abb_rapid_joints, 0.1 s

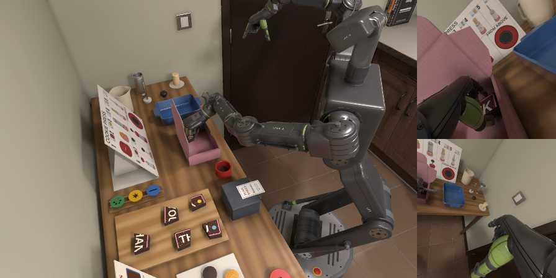R joints 0 116 20 105 106 -66 24, 436 -398 350, 0 0 -100, 100 0 0, 72, tips 15 -12 123, 15 106 124, 6 43 74, -10 40 66, -21 39 60. L joints 71 -9 -86 42 21 -87 99, 651 21 25, 18 17 -97, -73 -64 -25, 27, tips 15 -18 124, 15 -76 125, 6 -44 68, -10 -41 61, -21 -40 55. Torso joints 440. Base. Camera 174 921 942, 28 -67 -68, -94 -34 -6
T_ROB_R: MoveAbsJ [0.4,115.8,19.5,104.7,106.2,-66.5,23.7], vmax, fine, tool0;
T_ROB_R: g_MoveTo 71.8;
T_ROB_R: Set_thumb [15.1,-12.3,123.0];
T_ROB_R: Set_index [15.4,105.5,123.8];
T_ROB_R: Set_middle [5.7,43.5,74.1];
T_ROB_R: Set_ring [-9.7,40.3,66.4];
T_ROB_R: Set_little [-21.1,38.9,60.0];
T_ROB_L: MoveAbsJ [71.3,-8.9,-85.8,42.4,20.6,-87.4,98.8], vmax, fine, tool0;
T_ROB_L: g_MoveTo 27.4;
T_ROB_L: Set_thumb [14.9,-17.7,124.1];
T_ROB_L: Set_index [14.7,-76.5,125.5];
T_ROB_L: Set_middle [6.3,-43.8,67.8];
T_ROB_L: Set_ring [-9.7,-41.0,60.7];
T_ROB_L: Set_little [-21.5,-40.0,54.6];
Set_torso [440.4];
Set_base [0.0,0.0,0.0];

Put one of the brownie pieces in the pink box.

T_ROB_R: g_MoveTo 71.6;
T_ROB_R: Set_thumb [14.9,-12.0,123.1];
T_ROB_R: Set_index [15.6,105.6,124.2];
T_ROB_R: Set_middle [5.7,43.5,74.0];
T_ROB_R: Set_ring [-9.8,40.3,66.2];
T_ROB_R: Set_little [-20.9,39.0,60.1];
T_ROB_L: MoveAbsJ [70.9,-8.6,-89.0,45.5,16.2,-89.8,102.2], vmax, fine, tool0;
T_ROB_L: g_MoveTo 37.0;
T_ROB_L: Set_thumb [14.9,-9.7,124.1];
T_ROB_L: Set_index [14.7,-81.0,125.5];
T_ROB_L: Set_middle [6.3,-43.8,72.8];
T_ROB_L: Set_ring [-9.7,-41.0,62.7];
T_ROB_L: Set_little [-21.5,-40.0,57.6];
